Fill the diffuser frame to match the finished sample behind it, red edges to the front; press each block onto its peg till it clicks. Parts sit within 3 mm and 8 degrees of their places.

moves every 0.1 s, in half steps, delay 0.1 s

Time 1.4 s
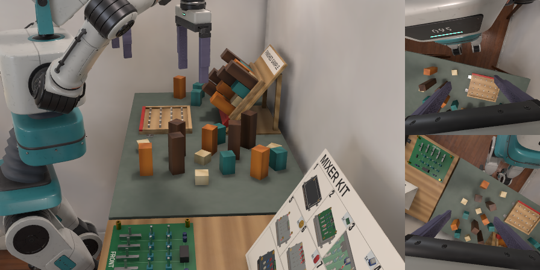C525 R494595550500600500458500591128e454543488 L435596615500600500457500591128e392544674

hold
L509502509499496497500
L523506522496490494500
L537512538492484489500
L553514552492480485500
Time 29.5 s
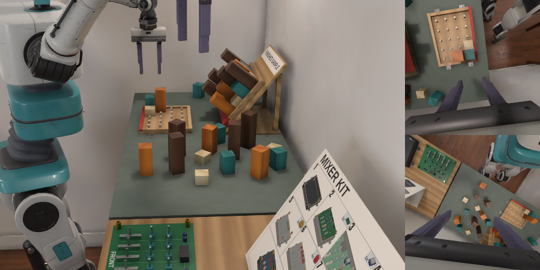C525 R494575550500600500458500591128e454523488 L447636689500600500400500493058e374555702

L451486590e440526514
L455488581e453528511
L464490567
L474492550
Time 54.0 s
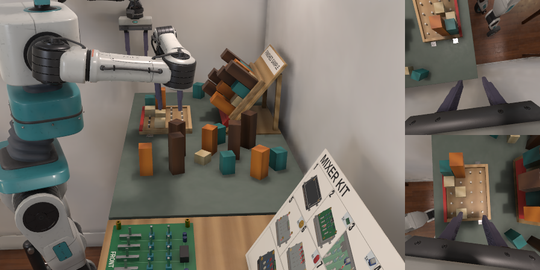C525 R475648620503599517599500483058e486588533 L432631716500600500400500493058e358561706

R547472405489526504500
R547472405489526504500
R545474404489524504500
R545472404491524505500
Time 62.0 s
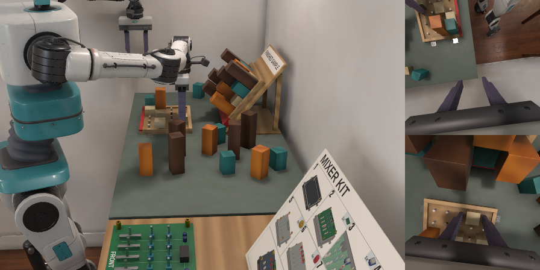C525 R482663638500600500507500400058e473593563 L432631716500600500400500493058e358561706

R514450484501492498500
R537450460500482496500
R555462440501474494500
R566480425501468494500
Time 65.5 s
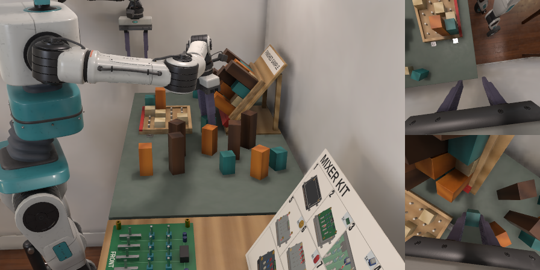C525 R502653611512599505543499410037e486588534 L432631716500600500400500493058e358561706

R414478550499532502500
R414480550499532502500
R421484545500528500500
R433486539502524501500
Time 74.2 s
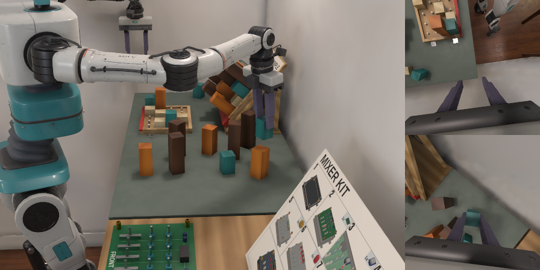C525 R546638571511599506556499417037e488580513 L432631716500600500400500493058e358561706

R438456566500474500500
R431476571499472502500
R426490576499472502500
R426498576500472500500
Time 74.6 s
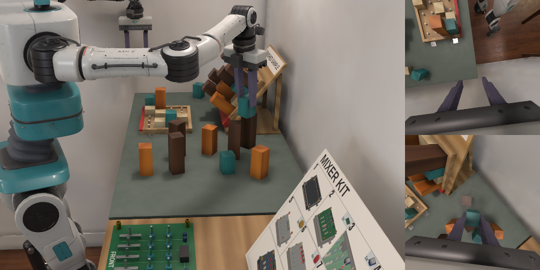C525 R533627585509599508571499429037e488576517 L432631716500600500400500493058e358561706

R426498576502470501500
R426498576502470501500
R426498576500470500500
R427500574500470500500
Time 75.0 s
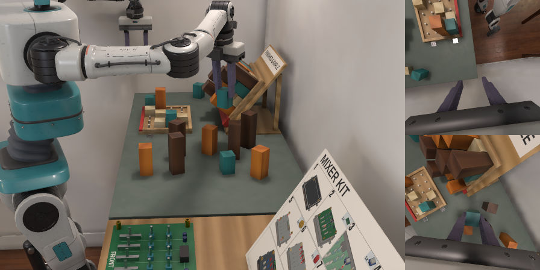C525 R517627602507599510585499447037e488576525 L432631716500600500400500493058e358561706

R427500574500470500500
R427506574502472501500
R429518575502472501500
R431530571499472502500
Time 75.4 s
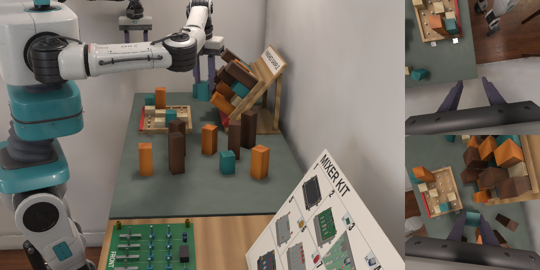C525 R500627618505599511594499467037e486576538 L432631716500600500400500493058e358561706

R432538569500472500500
R434542568502474501500
R435546567502474501500
R440546562502476501500
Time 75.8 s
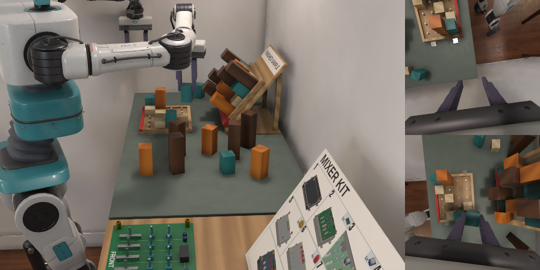C525 R484636635501599512599500490037e480580555 L432631716500600500400500493058e358561706

R446542554501480498500
R458536542501484498500
R470528530502488501500
R482518518502492501500
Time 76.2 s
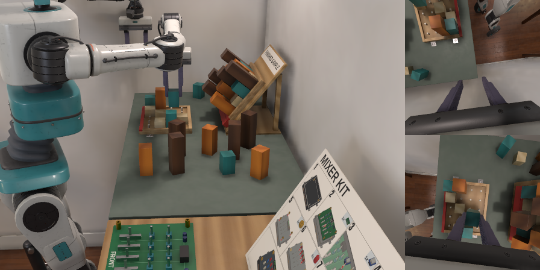C525 R474644645500599512600499503037e476583562 L432631716500600500400500493058e358561706

hold
hold
hold
R503508499
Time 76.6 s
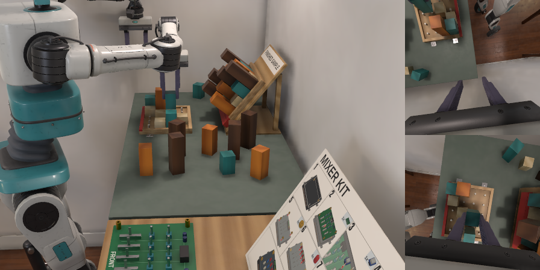C525 R471647647499599513600500507037e474585564 L432631716500600500400500493058e358561706

R504518497
R501530498
R500534500
R500532500
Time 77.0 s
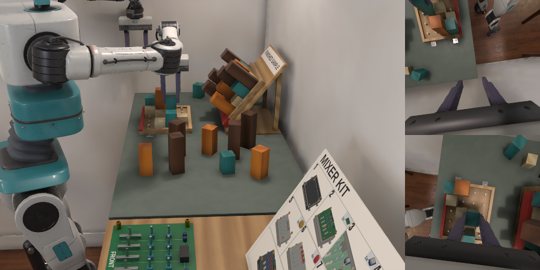C525 R472652647499599512600500507037e474586564 L432631716500600500400500493058e358561706

R500530500
R500532500
R500534500
R500524500
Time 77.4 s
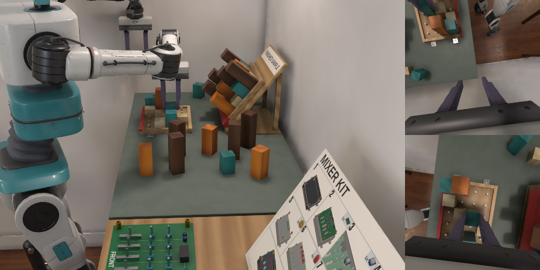C525 R472658647499599513600500507037e474590564 L432631716500600500400500493058e358561706

R500522500
R500510500
R500500500
R500498500
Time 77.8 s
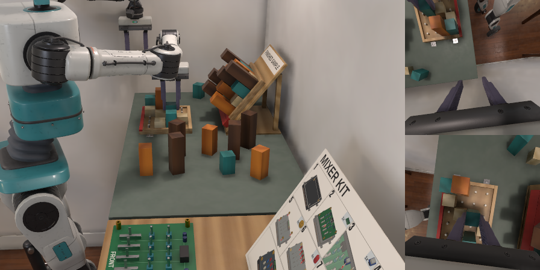C525 R472658647499599512600500507037e474590564 L432632716500600500400500493058e358562706

hold
hold
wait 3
R500498500500500500521
hold
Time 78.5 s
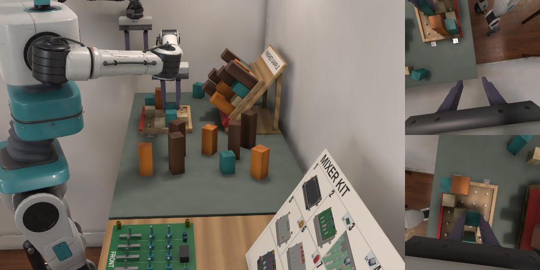C525 R472658647499599513600500507037e474590564 L432631716500600500400500493058e358561706

hold
hold
R500500500
hold
R501488498
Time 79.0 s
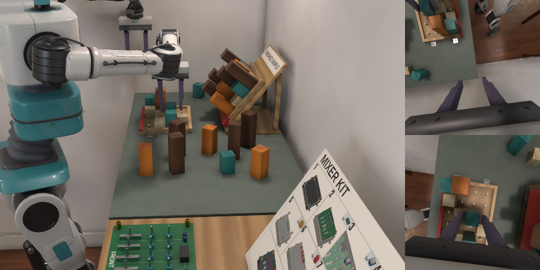C525 R472657647499599513600500507058e474590564 L432631716500600500400500493058e358561706

R503468493
R511456477
R525456452498498499500
R536464429496496500500
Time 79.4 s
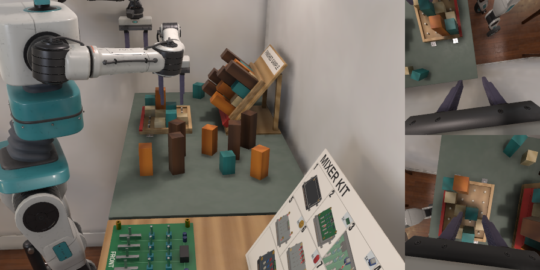C525 R473650643500599513600500507058e476587561 L432631716500600500400500493058e358561706

R543476414496494500500
R545484410496494500500
R544486408496494500500
R545486409496496500500
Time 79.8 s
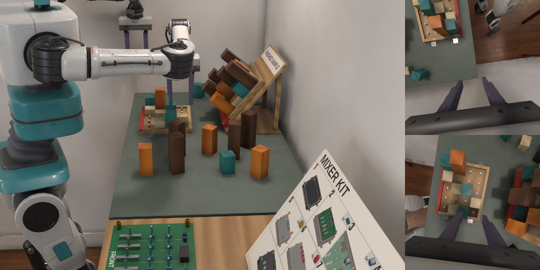C525 R484644623500600510599499512058e485584541 L432631716500600500400500493058e358561706

R545486409495496502500
R545484409495494502500
R545484409496494500500
R544486408496496500500
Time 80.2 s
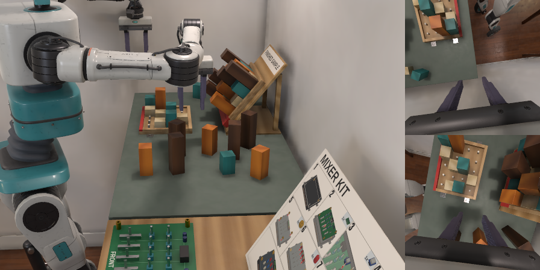C525 R493641605499600508599500515058e487583528 L432631716500600500400500493058e358561706

R545486409496496500500
R545486409494496499500
R545486409494496499500
R545490409496494500500
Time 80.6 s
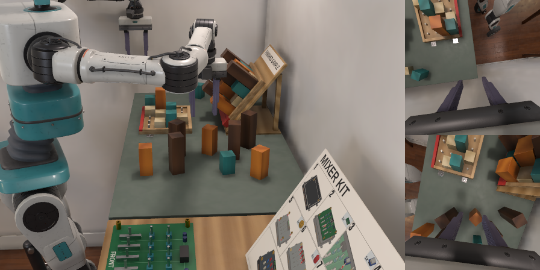C525 R504638582500600504598500519058e487581507 L432631716500600500400500493058e358561706

R546496407496494500500
R545510410496496498500
R542530416496496498500
R536548429496496500500
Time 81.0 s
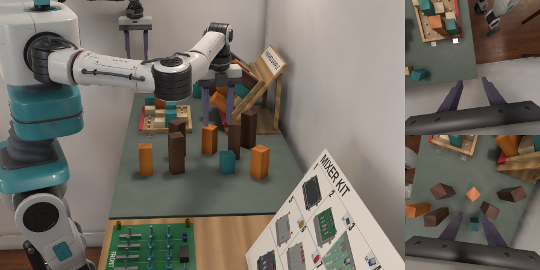C525 R514640563500600502597500523058e483581494 L432631716500600500400500493058e358561706

R528556445
R522552459498498499500
R514540471
R508524484
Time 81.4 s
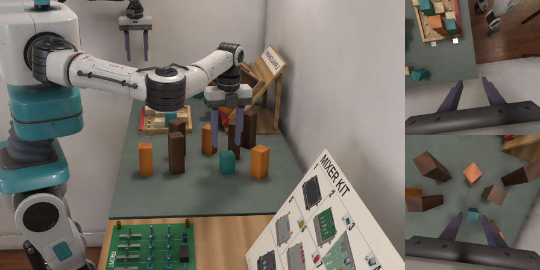C525 R519651553500600501597500524058e481585488 L432631716500600500400500493058e358561706

R503510493498500499500
hold
hold
hold
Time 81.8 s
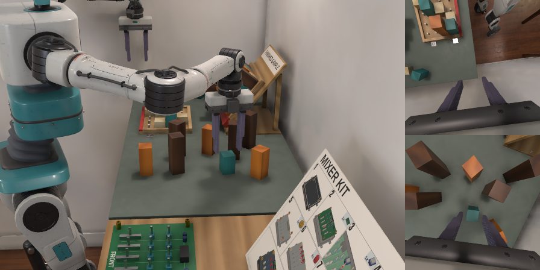C525 R519652552500600500597500524058e480585488 L432631716500600500400500493058e358561706

R500518500
R500536500
R500540500
R500534500
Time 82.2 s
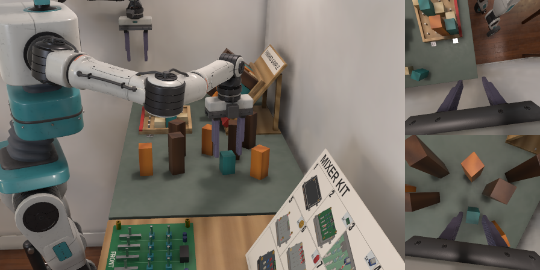C525 R519658552500600500597500524058e480588488 L432631716500600500400500493058e358561706

R500520500
hold
hold
R500500500500502500460
R500500500500502500460
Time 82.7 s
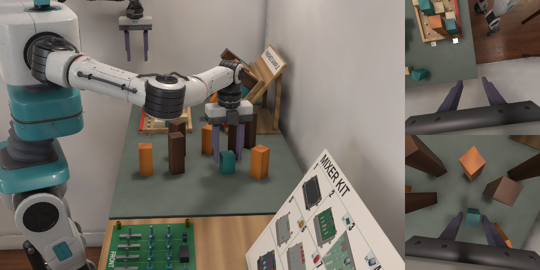C525 R519661552500600500597500524058e480589489 L432631716500600500400500493058e358561706

R500500500500500500460
hold
R500500500500500500461
hold
